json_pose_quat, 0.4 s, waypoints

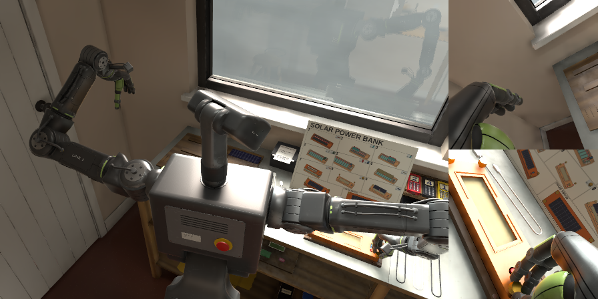R 222 -535 48, 2 2 -100, 93 37 3, 2, tips 12 36 124, 24 57 126, 6 48 123, -9 40 59, -21 40 54. L 400 444 395, 0 0 -100, -100 0 0, 96, tips 15 12 123, 21 -106 124, 4 -106 125, -13 -107 122, -28 -104 102. Base. Camera -556 -154 1006, 77 17 -62, 24 -97 3
{"right": {"position": [0.222, -0.535, 0.048], "rotation": [0.005, 0.559, 0.829, 0.014], "gripper": 0.002, "thumb": [0.012, 0.036, 0.124], "index": [0.024, 0.057, 0.126], "middle": [0.006, 0.048, 0.123], "ring": [-0.009, 0.040, 0.059], "little": [-0.021, 0.040, 0.054]}, "left": {"position": [0.400, 0.444, 0.395], "rotation": [0.000, 0.707, -0.707, 0.000], "gripper": 0.096, "thumb": [0.015, 0.012, 0.123], "index": [0.021, -0.106, 0.124], "middle": [0.004, -0.106, 0.125], "ring": [-0.013, -0.107, 0.122], "little": [-0.028, -0.104, 0.102]}, "base": [0.000, 0.000, 0.000]}

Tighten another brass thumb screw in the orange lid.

{"right": {"position": [0.221, -0.531, 0.048], "rotation": [0.012, 0.820, 0.572, 0.010], "gripper": 0.000, "thumb": [0.020, 0.056, 0.116], "index": [0.021, 0.044, 0.120], "middle": [0.005, 0.046, 0.122], "ring": [-0.010, 0.042, 0.057], "little": [-0.021, 0.041, 0.052]}}
